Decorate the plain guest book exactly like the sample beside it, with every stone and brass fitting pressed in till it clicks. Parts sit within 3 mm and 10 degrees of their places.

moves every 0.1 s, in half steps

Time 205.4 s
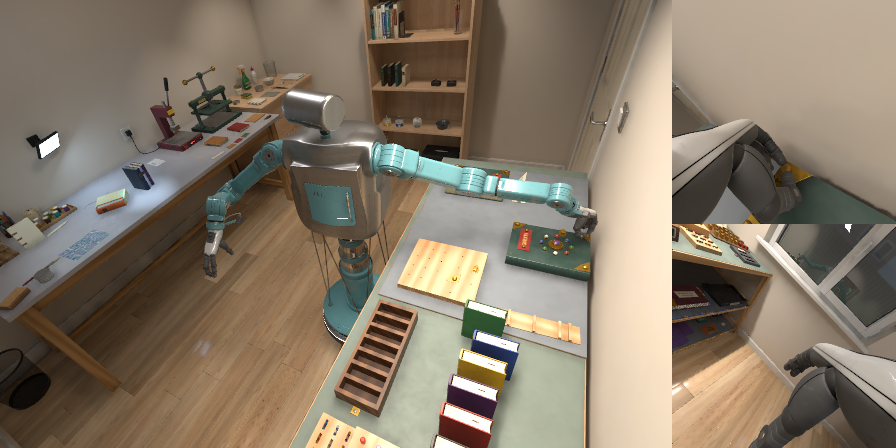C539 R352722479500600500463500407096t515488623i521606624m504606625e346701568 L684739479514594469413497450004t518468606i518441607m507456567e590691515

L502508500
L500512500
L500508500
hold
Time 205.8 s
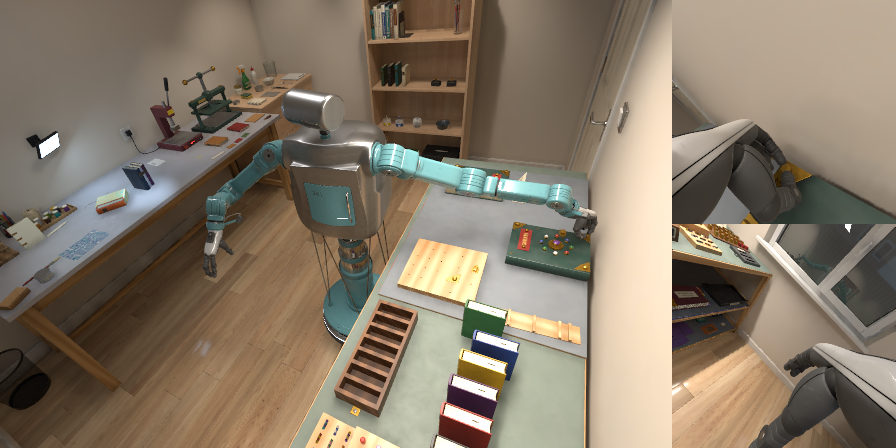C539 R352722479500600500463500407096t515488623i521606624m504606625e346701568 L685740479515594469413497450004t518468606i518441607m507456567e590691514

hold
hold
Lt499499500m500500499
hold
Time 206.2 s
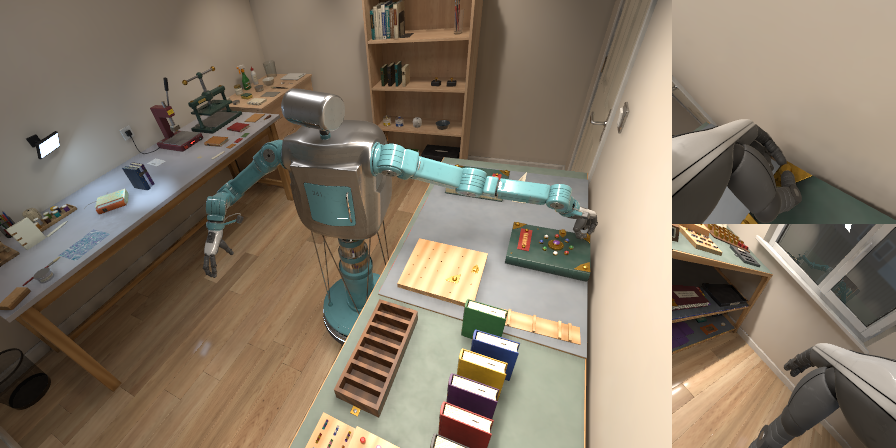C539 R352722479500600500463500407096t515488623i521606624m504606625e346701568 L685740479515594469413497450004t518468606i518441607m507456567e590691514

hold
hold
hold
L500502502
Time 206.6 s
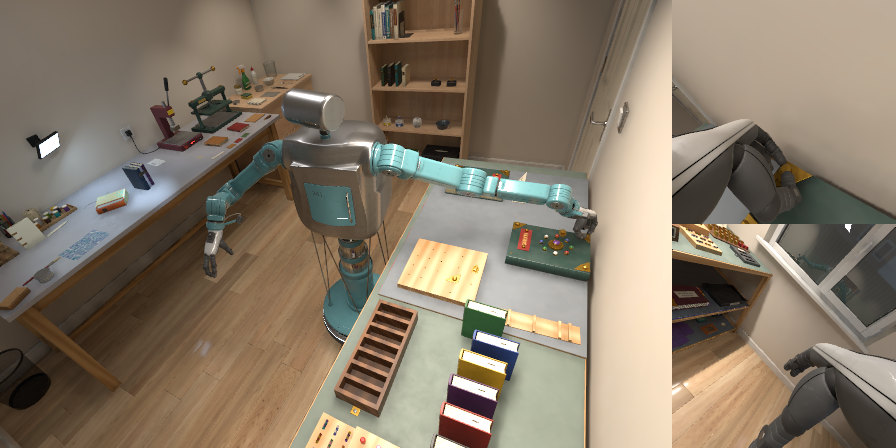C539 R352722479500600500463500407096t515488623i521606624m504606625e346701568 L685740479515594469413497450004t518468606i518441607m507456567e590691514

L500498502
L500494500
L500490500
L500490500
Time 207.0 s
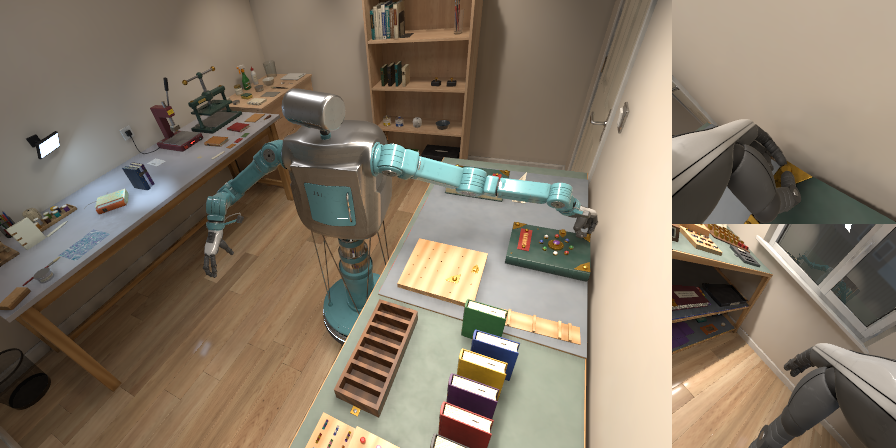C539 R352722479500600500463500407096t515488623i521606624m504606625e346701568 L685739479514594469413497450004t518468606i518441607m507456567e590690515

L500494500
L500496500
L498494500
L495494507
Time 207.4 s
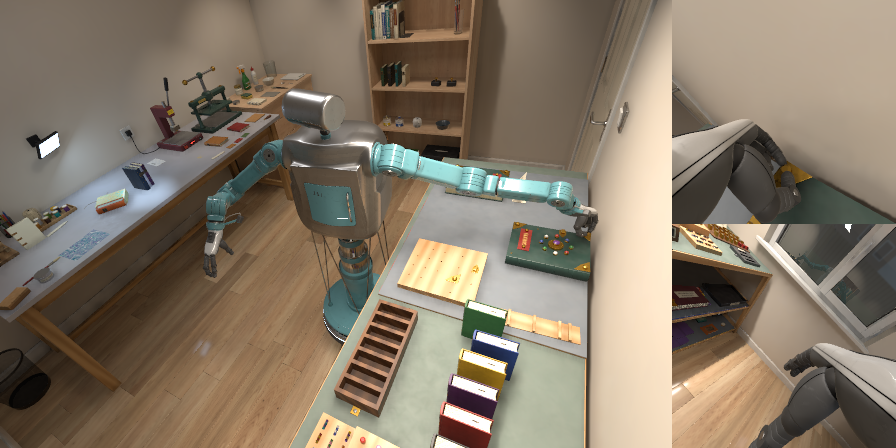C539 R352722479500600500463500407096t515488623i521606624m504606625e346701568 L684738479514594469413497450004t518468606i518441607m507456567e590690515

L493494514
L493492516e498504527
L493492514
L493492514
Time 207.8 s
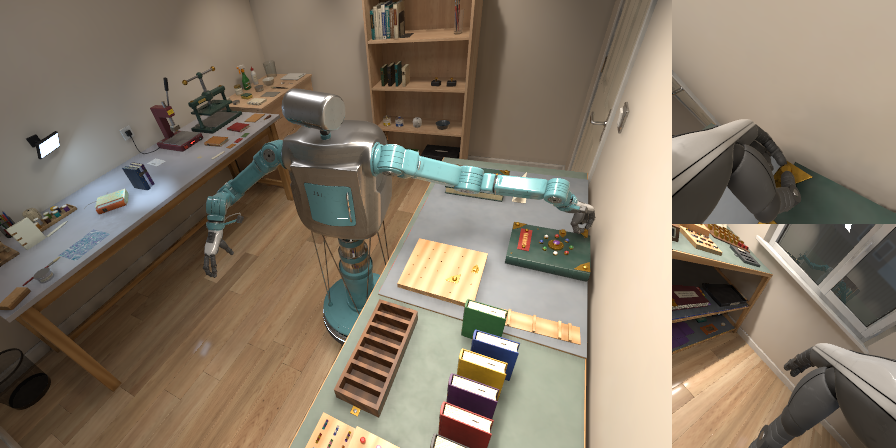C539 R352722479500600500463500407096t515488623i521606624m504606625e346701568 L683736482515594469413497450004t518468606i518441607m507456567e590692520

L492494512
L495496507
hold
hold
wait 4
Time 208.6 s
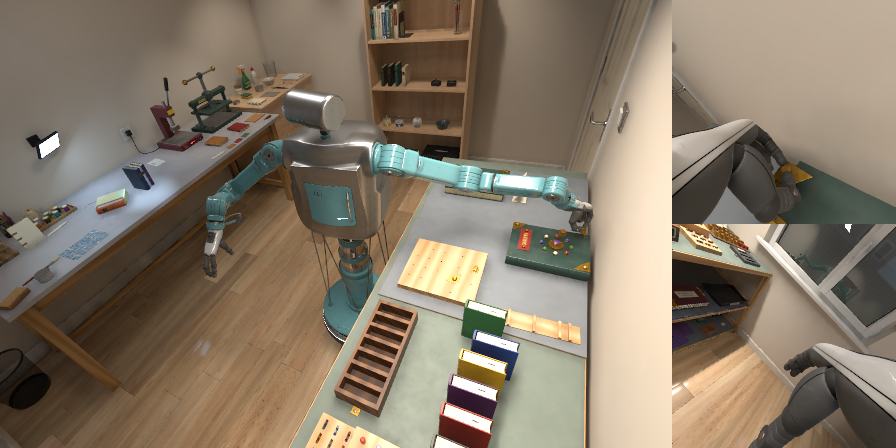C539 R352722479500600500463500407096t515488623i521606624m504606625e346701568 L682736484514594469413497450004t518468606i518441607m507456567e589693523

L511508487494500510500
L521516475488500519500
L517516476489500517500
L506514488
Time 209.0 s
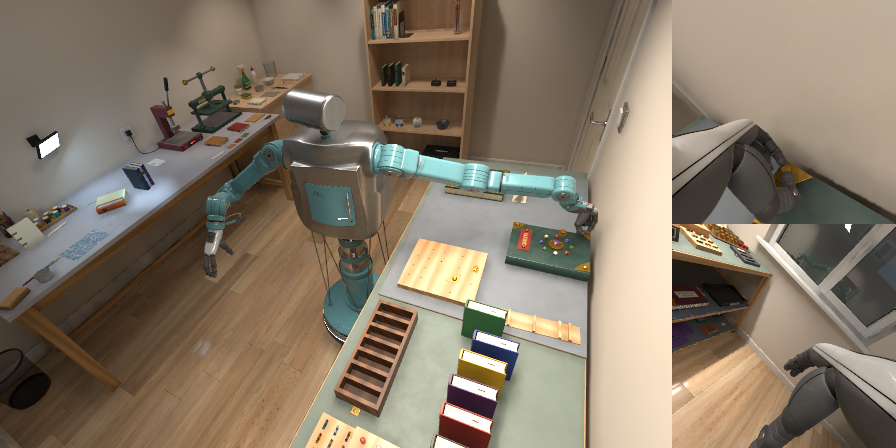C539 R352722479500600500463500407096t515488623i521606624m504606625e346701568 L685738480505593463414486451004t518468606i518441607m507456567e592684512

L500514500
L500514502
L500510502
hold
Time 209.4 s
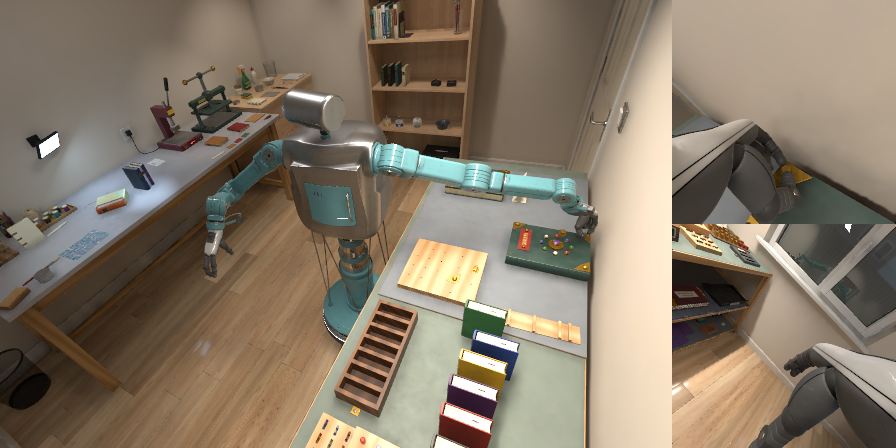C539 R352722479500600500463500407096t515488623i521606624m504606625e346701568 L685740480505593463414485451004t518468606i518441607m507456567e592684510

hold
hold
hold
hold
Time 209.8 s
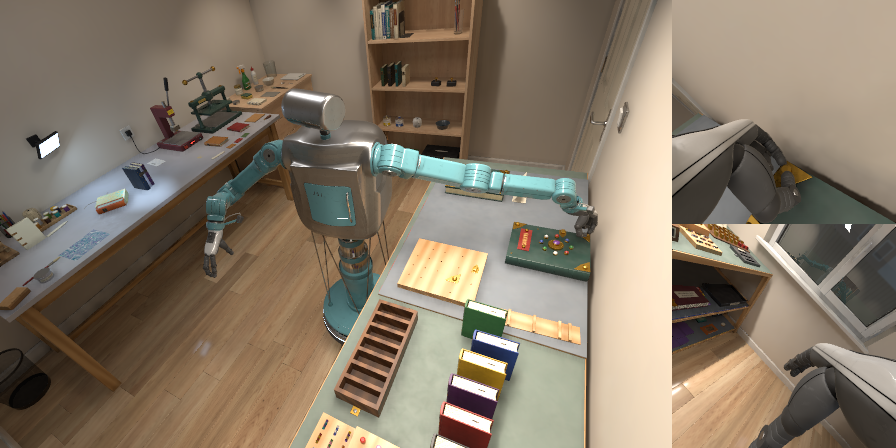C539 R352722479500600500463500407096t515488623i521606624m504606625e346701568 L685740480505593463414486451004t518468606i518441607m507456567e592684510

hold
hold
hold
L500500500
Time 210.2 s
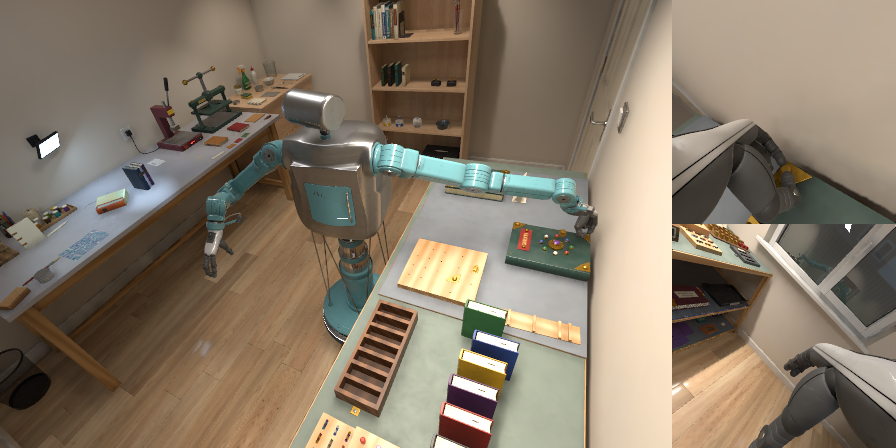C539 R352722479500600500463500407096t515488623i521606624m504606625e346701568 L685740480505593463414486451004t518468606i518441607m507456567e592684510

L500496500
L500492500
L500488502
L500490500
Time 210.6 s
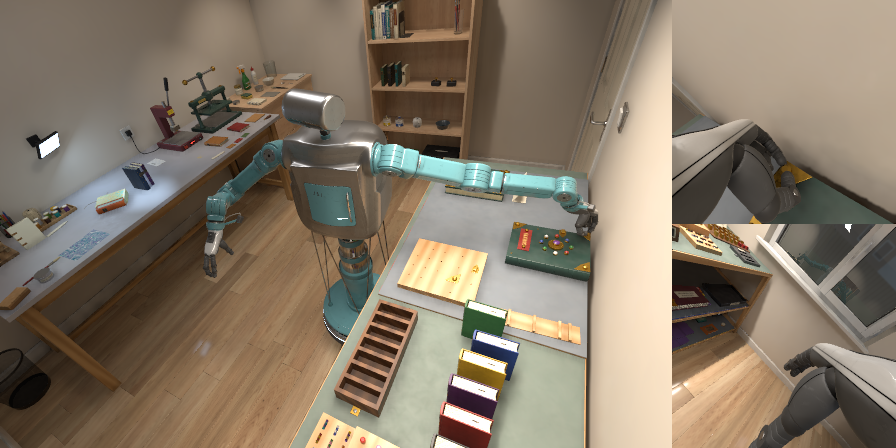C539 R352722479500600500463500407096t515488623i521606624m504606625e346701568 L685738480505593463414485451004t518468606i518441607m507456567e592684511

L500494500
L500496500
L498494502
L497494507
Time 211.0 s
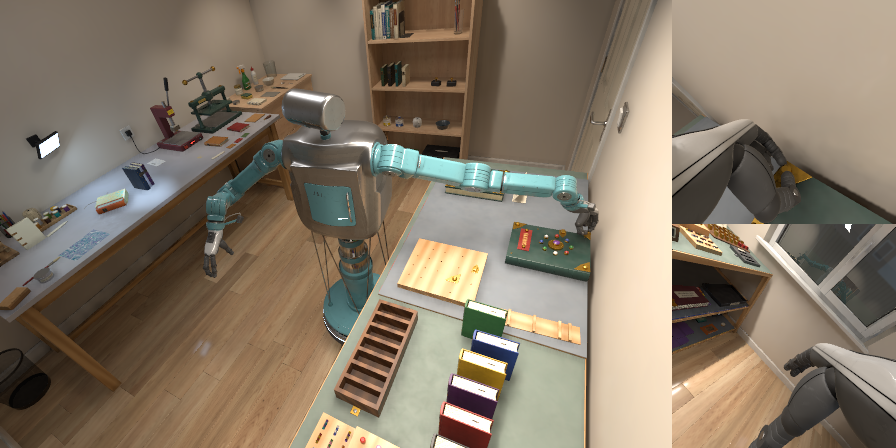C539 R352722479500600500463500407096t515488623i521606624m504606625e346701568 L685737480505593463414485451004t518468606i518441607m507456567e592684512

L494494512
L493494514
L493496516
L493496514
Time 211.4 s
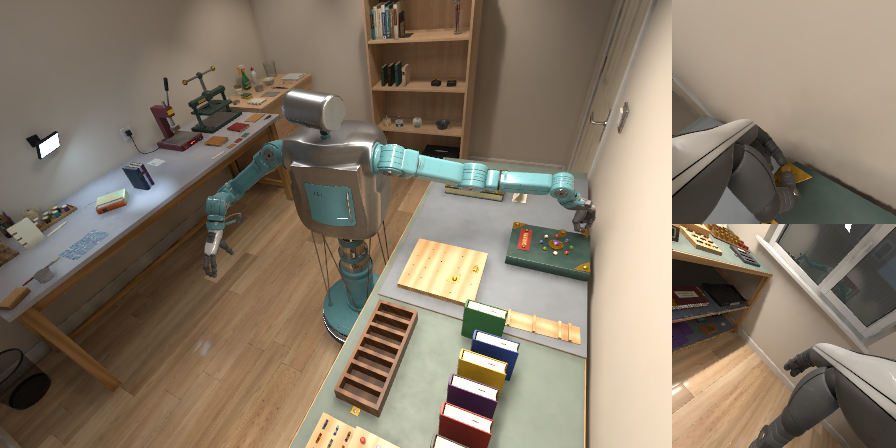C539 R352722479500600500463500407096t515488623i521606624m504606625e346701568 L684736483505593463414485451004t518468606i518441607m507456567e592687517

L494494512
hold
hold
L500500500
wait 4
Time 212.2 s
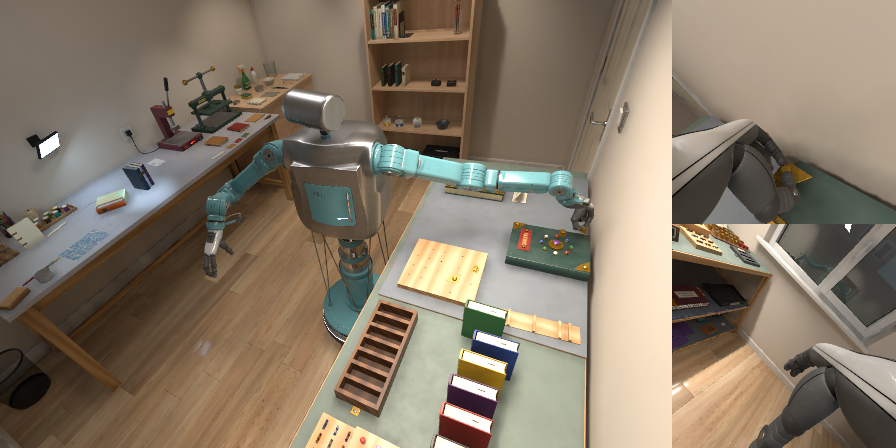C539 R352722479500600500463500407096t515488623i521606624m504606625e346701568 L683736484505593463414485451004t518468606i518441607m507456567e591688519

L504504491503496493500
L507508484505492485500
L507510478506490480500
L508510480506492482500
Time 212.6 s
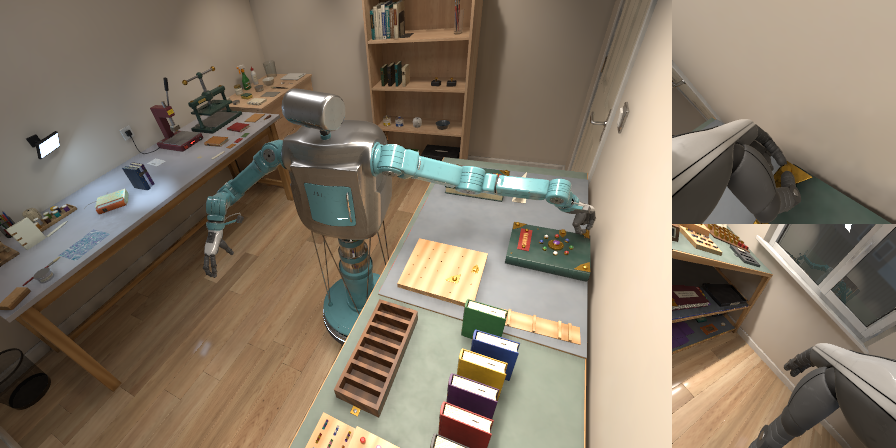C539 R352722479500600500463500407096t515488623i521606624m504606625e346701568 L685737481517593467416496446004t518468606i518441607m507456567e590691518

L507510486504494489500
L503510495501498496500
L500510500
L500510500
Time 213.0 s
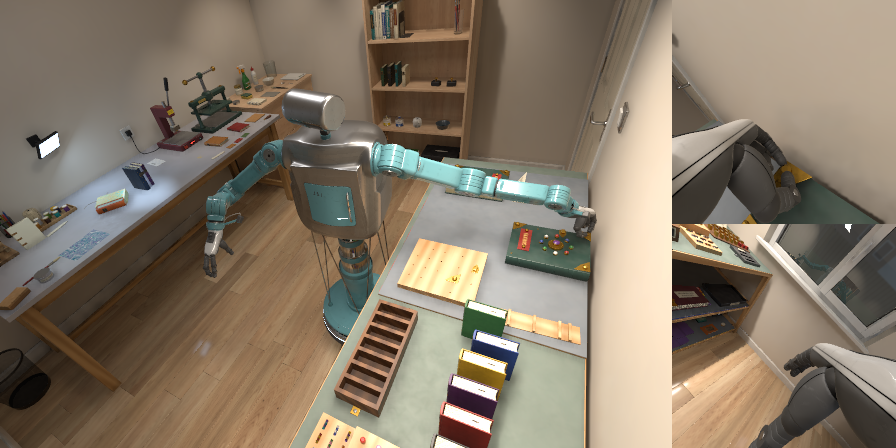C539 R352722479500600500463500407096t515488623i521606624m504606625e346701568 L685739480520593468417500445004t518468606i518441607m507456567e590692516

L500510500
L500510500
L498508502
hold
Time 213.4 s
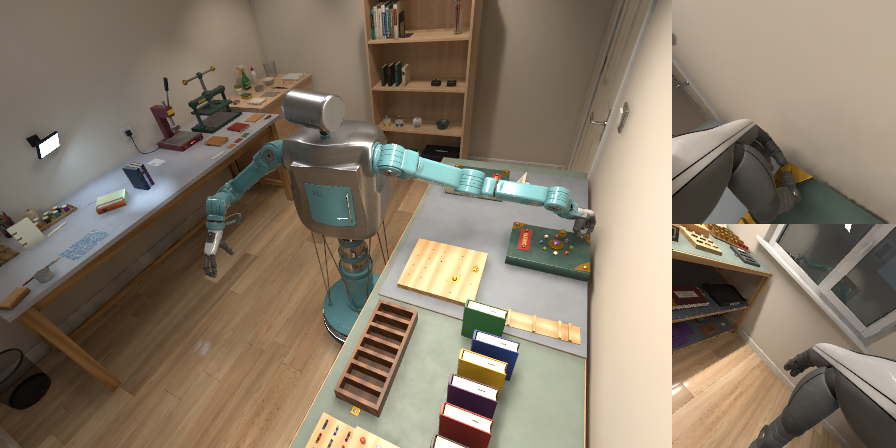C539 R352722479500600500463500407096t515488623i521606624m504606625e346701568 L685741480520593468417499445004t518468607i518441607m507456567e590692516

hold
L500500500
hold
hold
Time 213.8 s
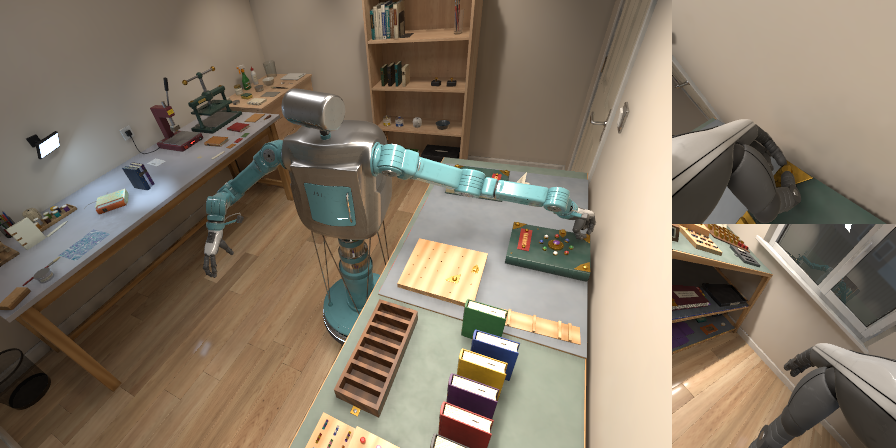C539 R352722479500600500463500407096t515488623i521606624m504606625e346701568 L685741480520593468417499445004t518468607i518441607m507456567e589692516

Li500501499
L502502500t501500500i500501500
Lt500501500i500499500
L500500500t500502500i500498500
L500496500t500503500i500497500
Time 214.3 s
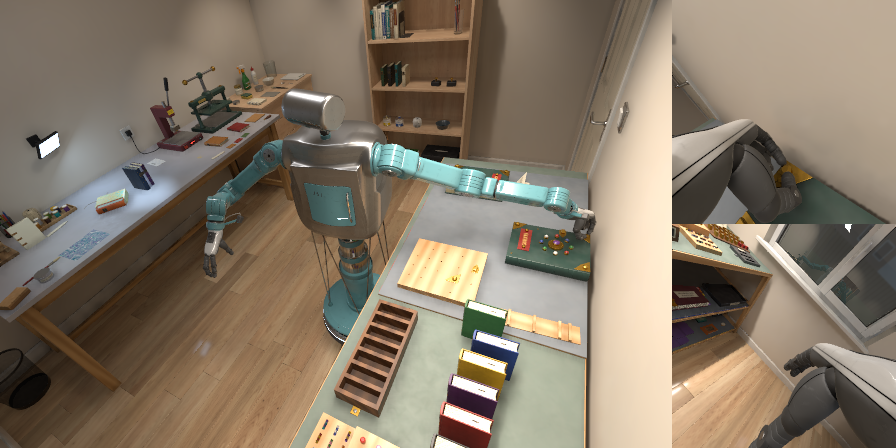C539 R352722479500600500463500407096t515488623i521606624m504606625e346701568 L685741480520593468417499445006t518469607i518440607m507456567e589692515

L500490500t500504501i500496500
L500480500t499506500i499492500m500500503
L496472499t499504500m500500505
L476470493502506500500m499500506
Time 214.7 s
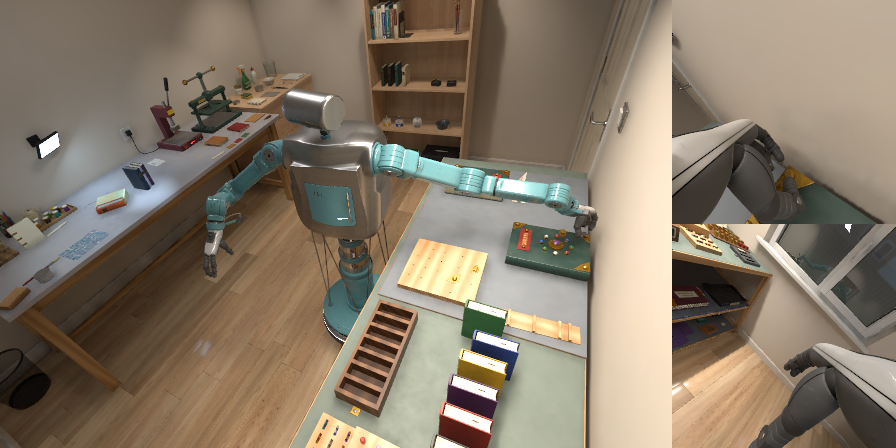C539 R352722479500600500463500407096t515488623i521606624m504606625e346701568 L684737480520593468416500445016t517475607i517432607m507456570e590692517

L448472487504512501500
L417476480505518503500m500500503e477536563
L398484474507522505500e474534564
L387494471510526506500m500500501e470532558
